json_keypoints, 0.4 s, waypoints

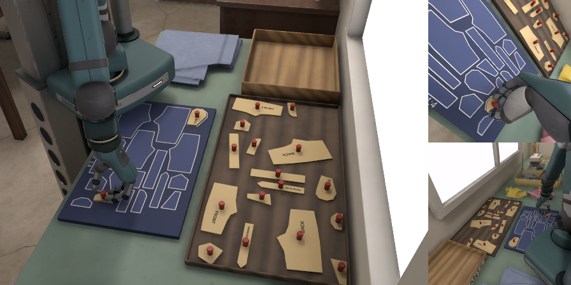R 314 -201 40, -39 -41 -82, 73 41 -55, 19, tips 14 29 125, 24 63 126, 6 63 126. Base. Camera 904 -491 738, -50 55 -67, 74 67 0
{"arm": {"points": [361.1, -151.7, 138.6, 299.4, -208.8, 50.7, 328.1, -192.9, 29.1], "thumb": [14.4, 29.0, 124.9], "index": [23.8, 63.2, 125.6], "middle": [6.4, 63.4, 125.7]}, "base": [0.0, 0.0, 0.000]}

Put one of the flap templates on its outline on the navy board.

{"arm": {"points": [361.2, -151.8, 146.7, 299.2, -209.0, 59.1, 328.4, -192.7, 36.9], "thumb": [14.5, 29.2, 124.8], "index": [23.9, 64.1, 125.6], "middle": [6.3, 64.0, 125.8]}}
